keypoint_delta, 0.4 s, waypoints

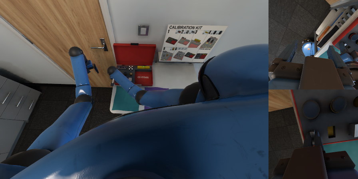R -165 806 470, 1 97 24, 100 0 -3, 12. L -362 658 443, 0 100 0, 93 0 38, 94. Base. Head -22 66. Camera 864, 0 91 41, 100 0 0

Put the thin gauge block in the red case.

R500504499504499501495499501 L500500500 B500500500
